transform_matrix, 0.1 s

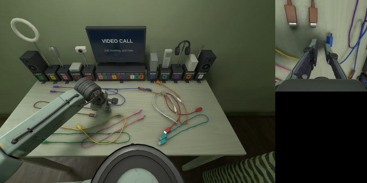R 589 170 25, 33 -3 -95, 94 -10 33, 18. Base. Head 0 50. Camera 233 0 572, 65 0 -76, 0 -100 0
matrix: 0.106 0.940 0.325 0.589 0.994 -0.101 -0.030 0.170 0.005 0.326 -0.945 0.025; gripper: 0.018
base: 0.000 0.000 0.000
head: 0.002 0.868

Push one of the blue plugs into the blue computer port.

matrix: 0.105 0.940 0.324 0.597 0.994 -0.101 -0.030 0.169 0.005 0.326 -0.946 0.024
